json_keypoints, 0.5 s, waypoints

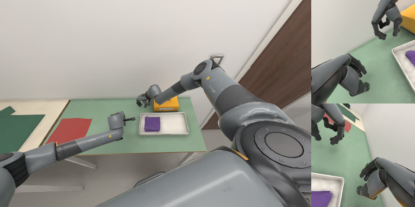R 644 -120 72, 0 0 -100, 72 69 0, 25, tips 17 26 123, 25 67 124, 6 67 125, -13 40 67. L 551 51 70, -1 0 -100, -100 -2 1, 25, tips 17 -26 123, 25 -67 124, 6 -67 124, -13 -40 67. Base. Camera 121 -28 739, 59 -23 -78, -36 -93 0
{"right": {"points": [644.1, -119.6, 192.1, 627.6, -135.3, 72.2, 660.0, -104.1, 72.1], "thumb": [16.7, 25.9, 123.3], "index": [25.4, 67.5, 124.3], "middle": [5.6, 67.3, 124.6], "ring": [-13.1, 40.1, 66.6]}, "left": {"points": [551.9, 51.0, 190.5, 528.8, 50.5, 70.6, 573.7, 51.3, 70.4], "thumb": [16.9, -25.9, 123.2], "index": [25.4, -67.4, 124.5], "middle": [5.6, -67.2, 124.3], "ring": [-13.1, -39.7, 66.6]}, "base": [0.0, 0.0, 0.000]}

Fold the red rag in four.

{"right": {"points": [670.8, -110.5, 192.2, 652.7, -124.1, 72.2, 689.1, -97.8, 72.1], "thumb": [16.8, 26.3, 123.3], "index": [25.1, 67.1, 124.2], "middle": [5.6, 66.8, 124.6], "ring": [-13.5, 40.1, 66.7]}, "left": {"points": [579.2, 70.6, 190.2, 556.9, 63.6, 70.4, 599.6, 78.2, 70.0], "thumb": [17.0, -26.2, 123.2], "index": [25.1, -67.0, 124.4], "middle": [5.6, -66.8, 124.3], "ring": [-13.4, -39.7, 66.7]}}
